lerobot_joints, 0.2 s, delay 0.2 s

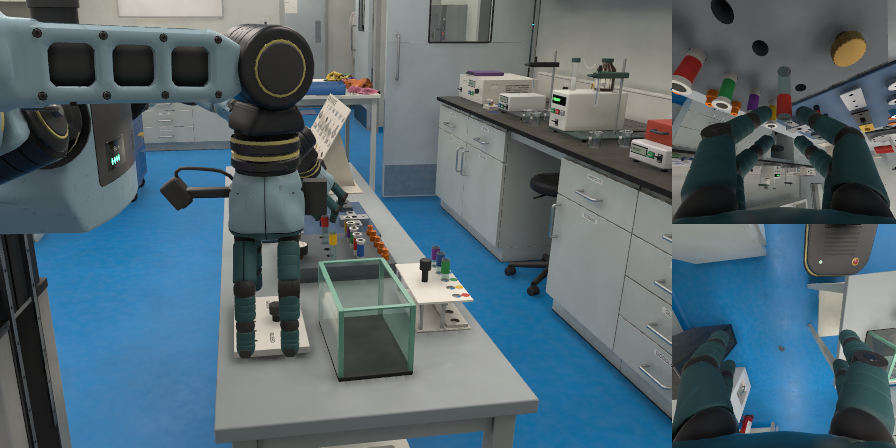R joints 22 108 -15 124 -71 87 117, 349 -383 279, 0 0 -100, 0 100 0, 112, tips 19 -66 131, 19 66 131, -19 66 131, -19 -66 131. L joints 79 82 -103 118 39 -76 15, 448 457 111, 33 49 -81, -82 57 0, 24, tips 19 20 131, 19 -20 131, -19 -20 131, -19 20 131. Torso joints 734. Base. Camera 375 -918 540, 6 95 -32, 100 -7 0
{"right_j1.pos": 22.4, "right_j2.pos": 108.4, "right_j3.pos": -15.3, "right_j4.pos": 123.8, "right_j5.pos": -71.3, "right_j6.pos": 87.2, "right_j7.pos": 117.3, "right_grip.pos": 100, "right_thumb_x.pos": 18.6, "right_thumb_y.pos": -65.8, "right_thumb_z.pos": 131.2, "right_index_x.pos": 18.6, "right_index_y.pos": 65.7, "right_index_z.pos": 131.2, "right_middle_x.pos": -18.6, "right_middle_y.pos": 65.7, "right_middle_z.pos": 131.2, "right_ring_x.pos": -18.6, "right_ring_y.pos": -65.7, "right_ring_z.pos": 131.2, "left_j1.pos": 78.9, "left_j2.pos": 81.8, "left_j3.pos": -103.2, "left_j4.pos": 117.6, "left_j5.pos": 39.3, "left_j6.pos": -75.7, "left_j7.pos": 15.2, "left_grip.pos": 21, "left_thumb_x.pos": 18.7, "left_thumb_y.pos": 19.8, "left_thumb_z.pos": 131.1, "left_index_x.pos": 18.6, "left_index_y.pos": -20.2, "left_index_z.pos": 131.2, "left_middle_x.pos": -18.6, "left_middle_y.pos": -19.9, "left_middle_z.pos": 131.1, "left_ring_x.pos": -18.6, "left_ring_y.pos": 19.9, "left_ring_z.pos": 130.8, "t1.pos": 733.6, "forward.pos": 0.0, "left.pos": 0.0, "turn_left.pos": 0.0}

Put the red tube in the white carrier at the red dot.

{"right_j1.pos": 22.4, "right_j2.pos": 108.4, "right_j3.pos": -15.2, "right_j4.pos": 123.8, "right_j5.pos": -71.3, "right_j6.pos": 87.2, "right_j7.pos": 117.3, "right_grip.pos": 100, "right_thumb_x.pos": 18.6, "right_thumb_y.pos": -65.8, "right_thumb_z.pos": 131.2, "right_index_x.pos": 18.6, "right_index_y.pos": 65.7, "right_index_z.pos": 131.2, "right_middle_x.pos": -18.6, "right_middle_y.pos": 65.7, "right_middle_z.pos": 131.2, "right_ring_x.pos": -18.6, "right_ring_y.pos": -65.7, "right_ring_z.pos": 131.2, "left_j1.pos": 78.9, "left_j2.pos": 81.8, "left_j3.pos": -103.2, "left_j4.pos": 117.6, "left_j5.pos": 39.3, "left_j6.pos": -75.7, "left_j7.pos": 15.2, "left_grip.pos": 0, "left_thumb_x.pos": 18.7, "left_thumb_y.pos": 12.3, "left_thumb_z.pos": 131.1, "left_index_x.pos": 18.6, "left_index_y.pos": -12.2, "left_index_z.pos": 131.2, "left_middle_x.pos": -18.6, "left_middle_y.pos": -11.9, "left_middle_z.pos": 131.2, "left_ring_x.pos": -18.6, "left_ring_y.pos": 13.5, "left_ring_z.pos": 130.8, "t1.pos": 733.6, "forward.pos": 0.0, "left.pos": 0.0, "turn_left.pos": 0.0}
